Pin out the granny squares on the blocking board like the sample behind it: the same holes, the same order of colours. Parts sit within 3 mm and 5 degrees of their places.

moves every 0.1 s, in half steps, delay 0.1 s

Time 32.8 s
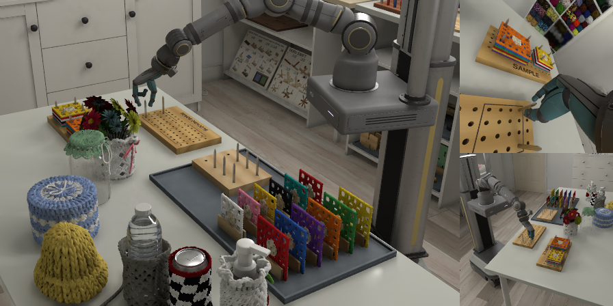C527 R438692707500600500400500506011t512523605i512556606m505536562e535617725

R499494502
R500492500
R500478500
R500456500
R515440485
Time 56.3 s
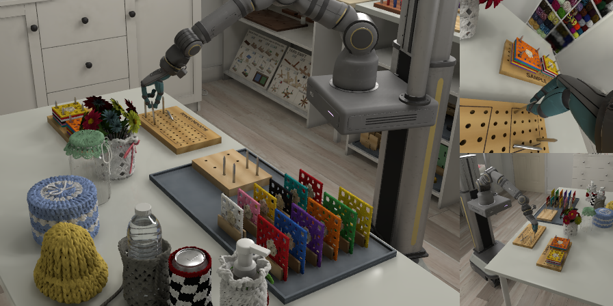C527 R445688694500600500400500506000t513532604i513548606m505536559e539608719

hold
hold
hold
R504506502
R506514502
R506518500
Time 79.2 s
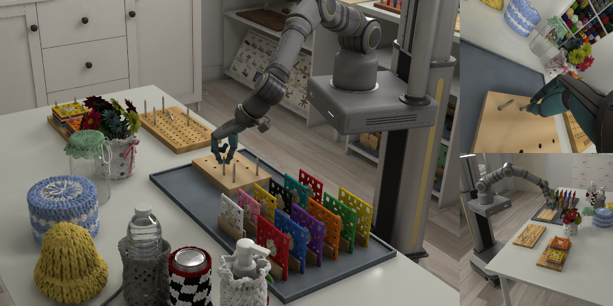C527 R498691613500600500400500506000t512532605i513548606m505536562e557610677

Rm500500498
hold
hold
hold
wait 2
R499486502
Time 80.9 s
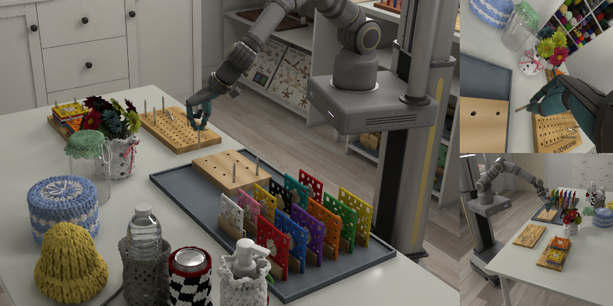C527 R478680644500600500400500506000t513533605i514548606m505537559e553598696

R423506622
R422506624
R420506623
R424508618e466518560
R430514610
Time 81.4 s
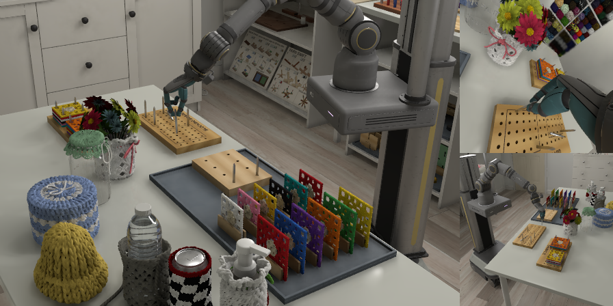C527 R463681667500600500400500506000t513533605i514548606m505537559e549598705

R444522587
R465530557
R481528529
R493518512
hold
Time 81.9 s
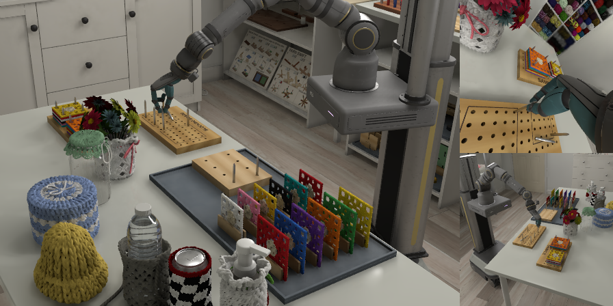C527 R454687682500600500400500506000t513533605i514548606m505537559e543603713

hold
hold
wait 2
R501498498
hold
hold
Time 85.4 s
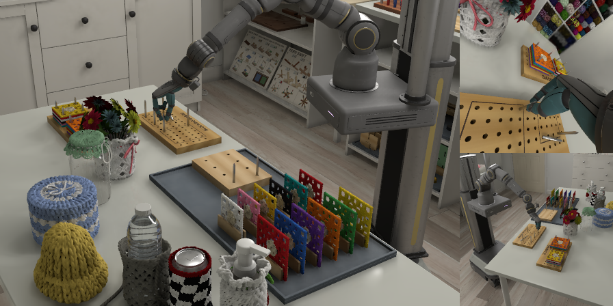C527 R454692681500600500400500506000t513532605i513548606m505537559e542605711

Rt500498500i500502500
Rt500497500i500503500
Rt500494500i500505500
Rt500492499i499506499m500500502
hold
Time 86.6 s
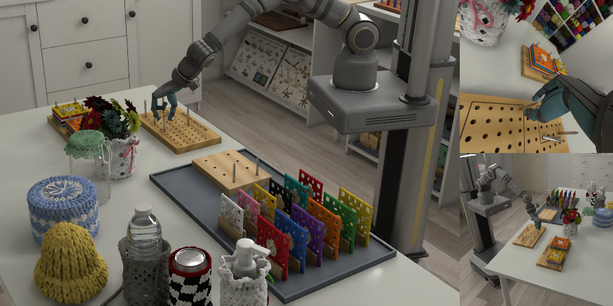C527 R454692681500600500400500506011t513523605i513556605m506537562e542605711

R501494503
R501494503
R499488502
R500470500
R503450497
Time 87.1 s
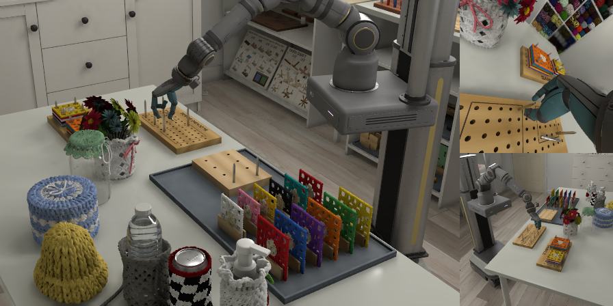C527 R454690682500600500400500506011t513523605i513556605m506537562e542604711

R525440476
R550444449
R571460424
R584478409
R590492405e539472460
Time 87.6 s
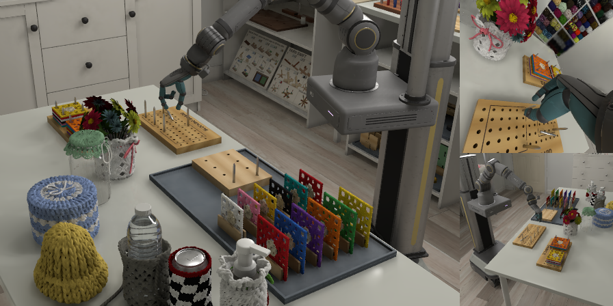C527 R465680670500600500400500506011t513523605i513556605m506537562e550595708

R593498402e536480461
R593500402e531484461
R591500402
R590502403
R592502404
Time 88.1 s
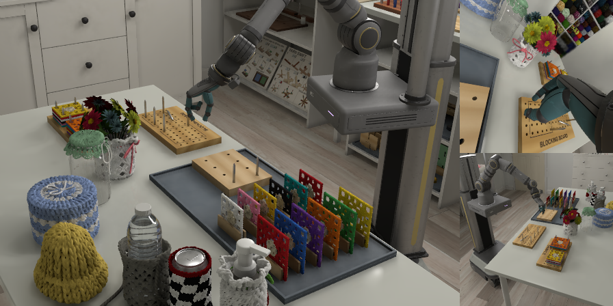C527 R483680651500600500400500506011t513523605i513556605m506537562e556592701

R592500404
R592500404
R590500403
R590502403
R590504403
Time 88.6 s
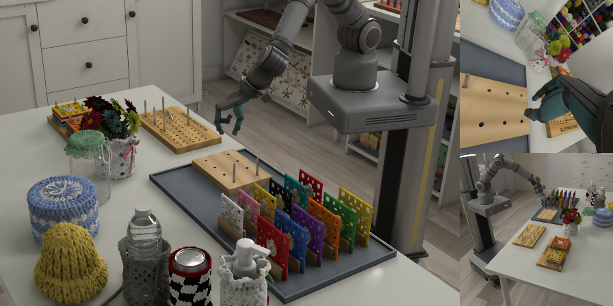C527 R504680628500600500400500506011t513523605i513556605m506537562e563593689

R589512407
R573530424
R553550446
R527556472
R512548488e491528481
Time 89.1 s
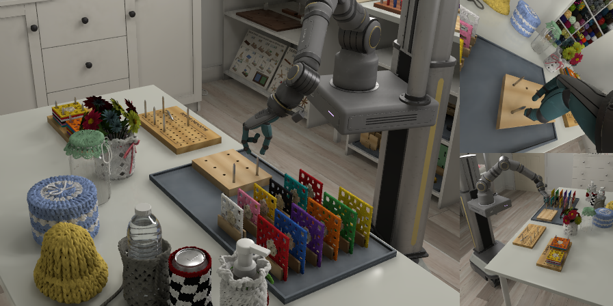C527 R519687613500600500400500506011t513523605i513556605m506537562e565600678

R501530498
R499514502
hold
hold
hold
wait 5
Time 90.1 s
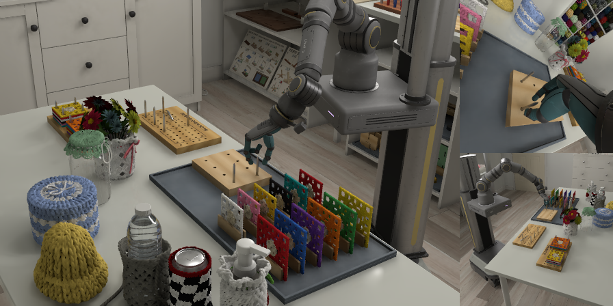C527 R519691613500600500400500506011t513523605i513556605m506537562e564602678

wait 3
R498498504
hold
hold
R497500503
hold
hold
R499498502
hold
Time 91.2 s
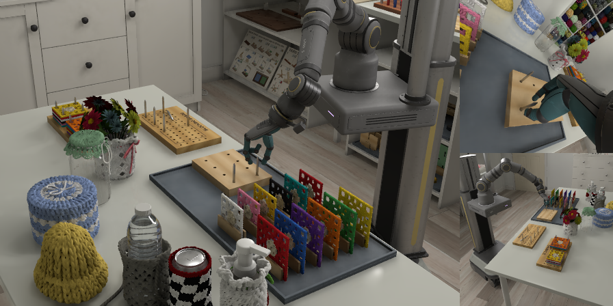C527 R519691613500600500400500506011t513523605i513556605m506537562e564602678

hold
Rt500505500i500496500
hold
Rt500505500i500496500
Rt500505500i501496500
Rt500505500i501496500
Rt500505500i501496500
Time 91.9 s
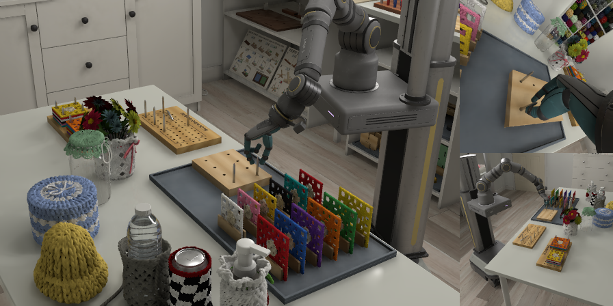C527 R519691613500600500400500506002t513529605i513551605m506537562e564602678

Rt500505500i500496500
Rt500505500i500496500
Rt500503499i500498499
Ri500498499m500500499
Rm500500498
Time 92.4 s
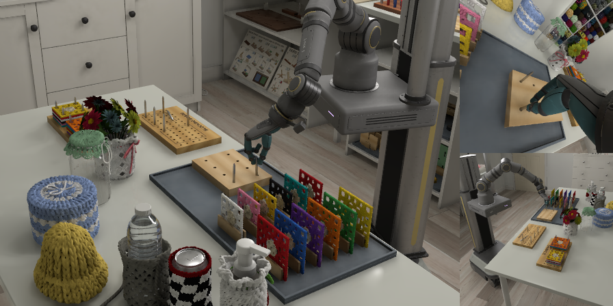C527 R519691613500600500400500506000t513533605i513549605m506537561e564602678

hold
hold
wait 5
R499486502
R499464502
R492444514
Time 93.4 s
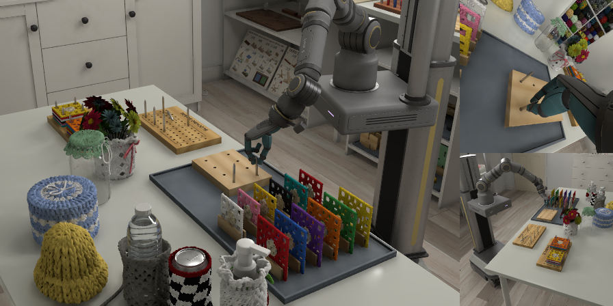C527 R519691613500600500400500506000t513533605i513549605m506537560e564602678

R478434536
R461444566
R445466590
R436488606
R431500612
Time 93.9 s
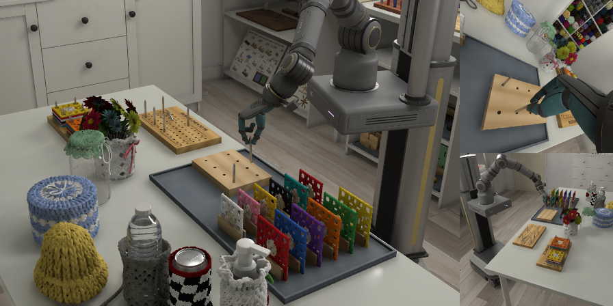C527 R513680622500600500400500506000t513533605i513549605m506537560e565593686

R432504615
R432504617
R432504615
R432506615
R432506615
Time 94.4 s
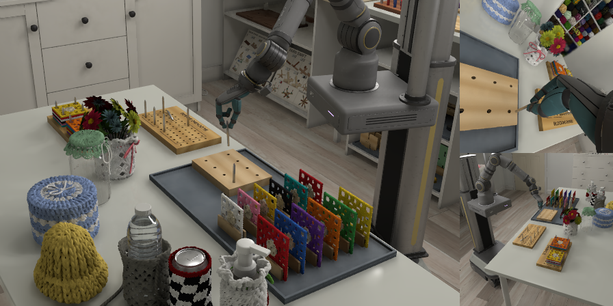C527 R497681648500600500400500506000t513533605i513549605m506537560e564587699

R432506615
R435510609e479500541
R441516599
R454524578
R471530549
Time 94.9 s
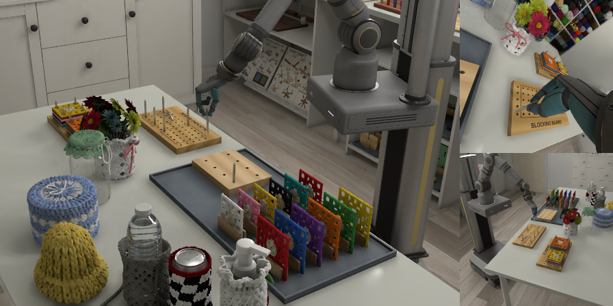C527 R485683669500600500400500506000t513533605i513549605m506537560e561586706

R485526524
R494516508
hold
hold
hold
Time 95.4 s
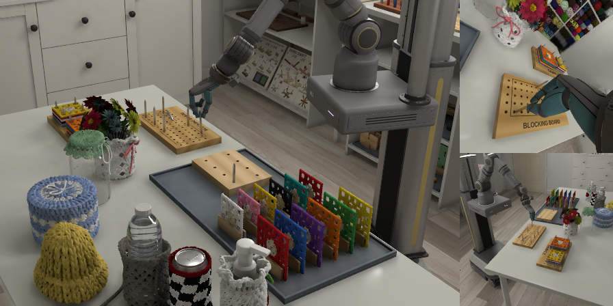C527 R481687676500600500400500506000t513533605i513549605m506537560e558588707

R500500500
hold
hold
hold
hold
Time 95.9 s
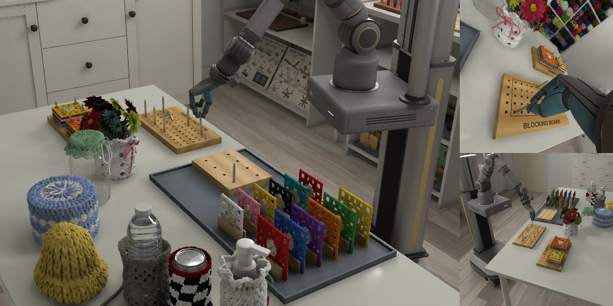C527 R481687676500600500400500506000t513533605i513549605m506537560e558588706

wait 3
R500500500
hold
R501502498
R500502500
R500506500
R499508502
hold
hold
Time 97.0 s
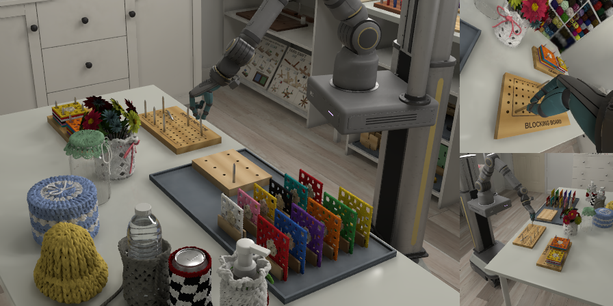C527 R481689675500600500400500506000t513533605i513549605m506537560e558589706

hold
hold
hold
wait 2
R502508501
R504514502
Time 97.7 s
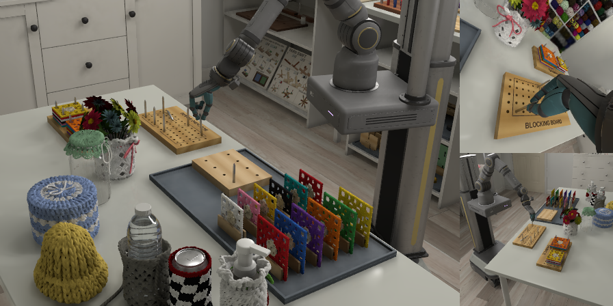C527 R481689675500600500400500506000t513533605i513549605m506537560e558589706

R504518502
R504516502
R504510502
hold
R502502501
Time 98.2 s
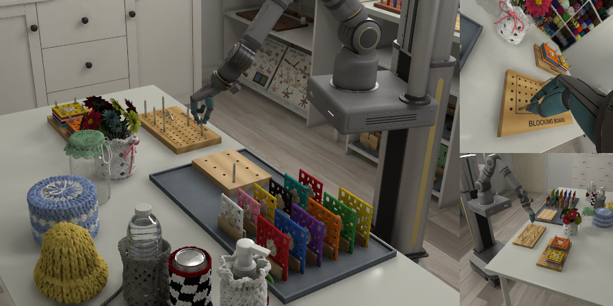C527 R482692676500600500400500506000t513533605i513549605m506537560e557590704

hold
R500500500
hold
Rt500501500
Rt500501500i500499500
Rt500499500i500501500
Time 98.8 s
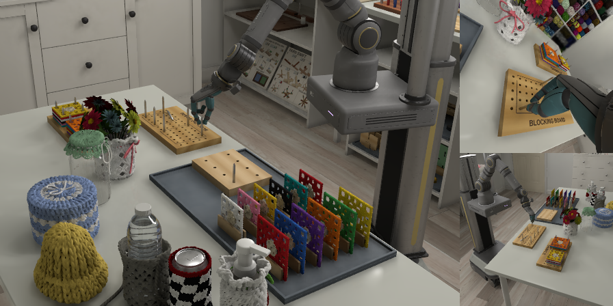C527 R482692676500600500400500506000t512532605i513548605m506537560e557590704

Rt500498500i500502500
Rt500497500i500503500
Rt500497500i499504500
Rt500492500i499506500m500500501
Rm500500502
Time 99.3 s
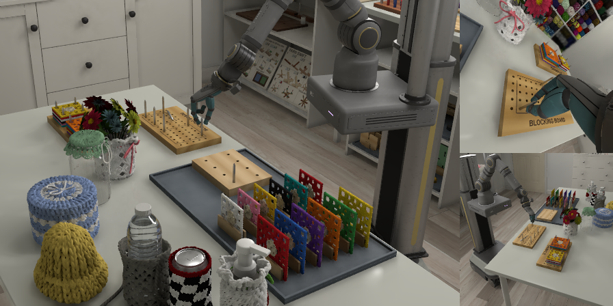C527 R482692676500600500400500506002t512530605i513551606m506537560e557590704

Ri500503500
Ri500501500
hold
hold
R499498502
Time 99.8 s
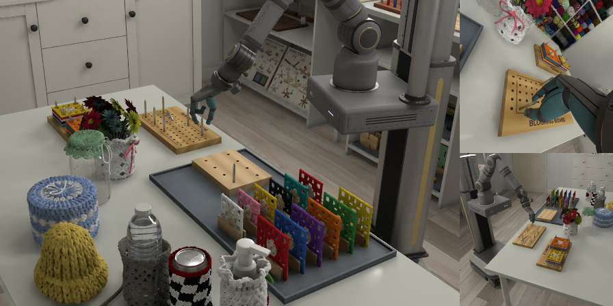C527 R482692676500600500400500506010t512523605i513556605m506537562e557590704

hold
R499496502
R500496500
R500494500
R500492500
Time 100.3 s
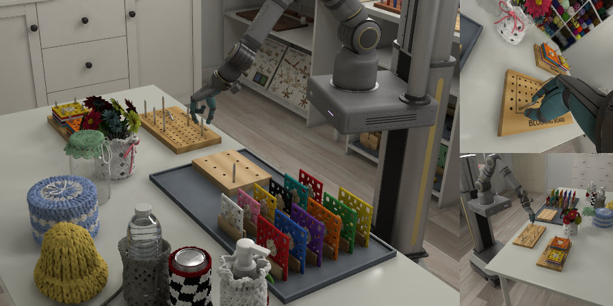C527 R482692676500600500400500506010t512523605i513556605m506537562e557590704

R499478502
R499456502
R505442483
R516440446
R528454408
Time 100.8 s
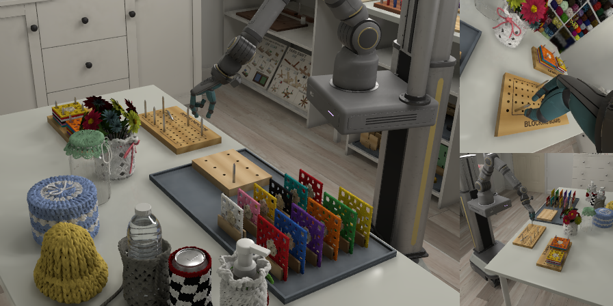C527 R482686675500600500400500506010t512523605i513556605m506537562e560587707

R536472383
R539490371
R540498367
R540500367
R540500367e487540443
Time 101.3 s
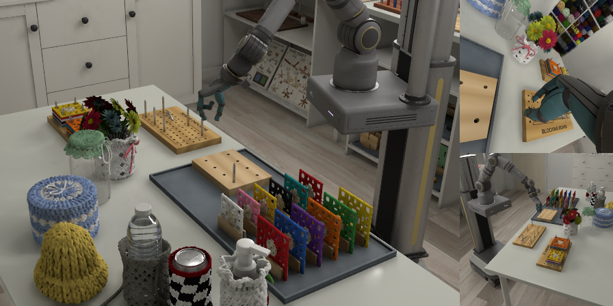C527 R490680649500600500400500506010t512523605i513556605m506537562e561590697

R540500367
R540500367
R540502367
R542506370
R536520383
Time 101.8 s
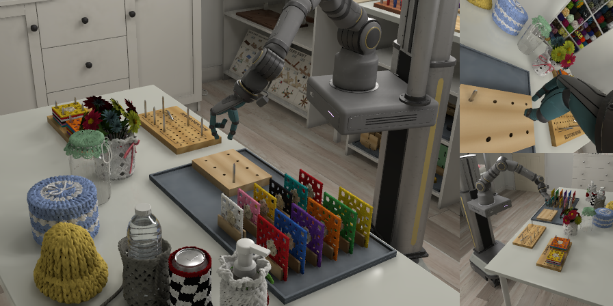C527 R499680620500600500400500506010t512523605i513556605m506537562e559602682

R530542408
R519554439
R509554469
R502540490
hold
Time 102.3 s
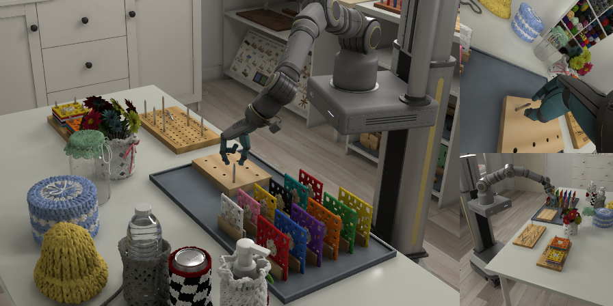C527 R504689604500600500400500506010t512523605i513556605m506537562e560614672

R499508502
hold
hold
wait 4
Rt500507500i500494500
hold
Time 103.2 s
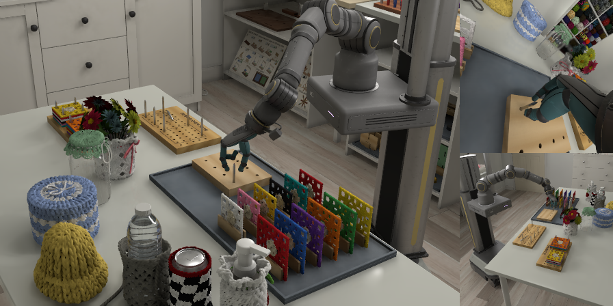C527 R504691604500600500400500506010t512523605i513556605m506537562e560615672

Ri501494500
Rt500506500i501494500
Rt500506500i501494500
Rt500506500i500494500
Rt500503499i500496499
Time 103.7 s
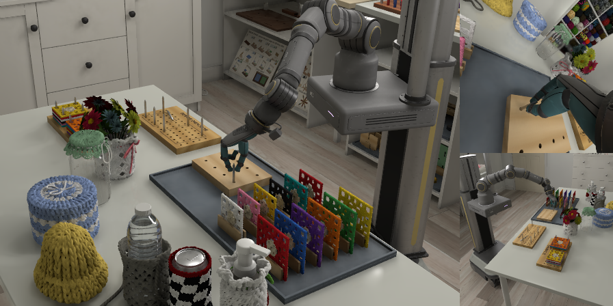C527 R504691604500600500400500506000t512532605i514548606m506537562e560615672

Rt501503498i501496498m500500499
Rt501504498i501497498m500500498
Ri500499499
Ri500499499m500500498
hold
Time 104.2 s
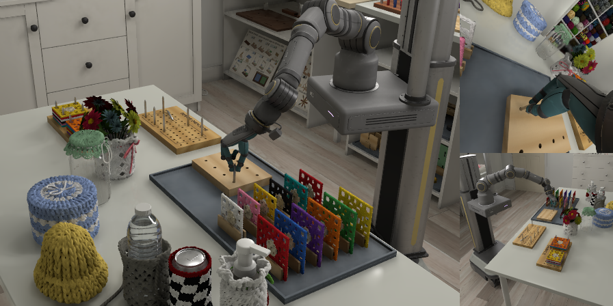C527 R504691604500600500400500506000t512530605i514544606m506537560e560615672

hold
hold
R499486502
R499464502
R492444514
R478432536
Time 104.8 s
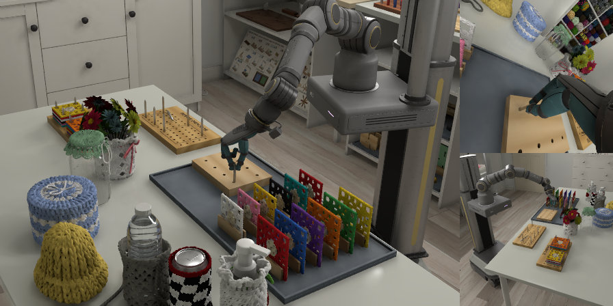C527 R504688604500600500400500506000t512530605i514544606m506537559e560612673

R458444565e484448549
R441466588
R433488604
R430498610
R429504613
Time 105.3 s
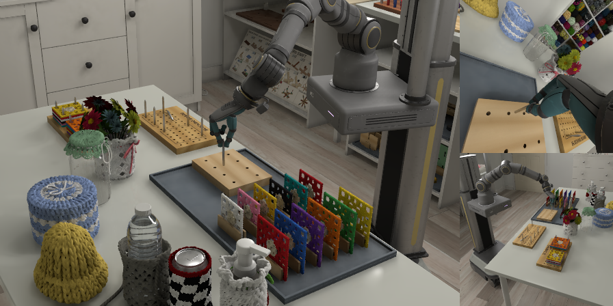C527 R494680619500600500400500506000t512530605i514544606m506537559e556602685

R429506613
R427506612
R427504612
R427506612
R427506612e475498555
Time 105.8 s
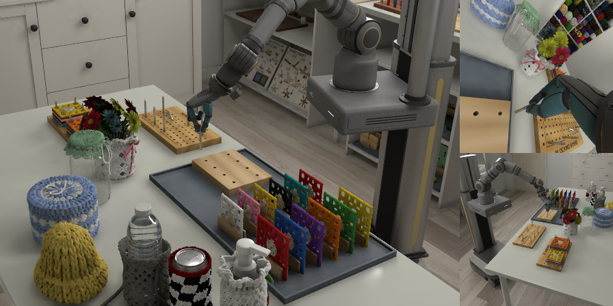C527 R478681643500600500400500506000t512530605i514544606m506537559e553598696

R432510606
R437516597
R450522577
R469528548
R485526524
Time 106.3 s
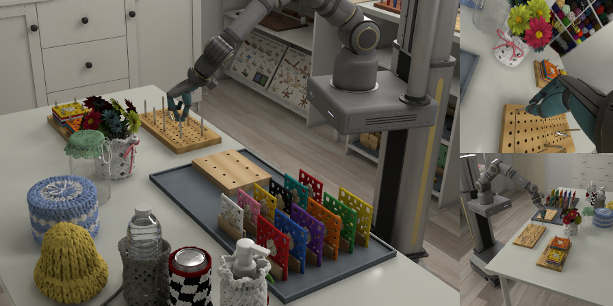C527 R465684663500600500400500506000t512530605i514544606m506537559e547600704

R496518509
hold
hold
hold
hold
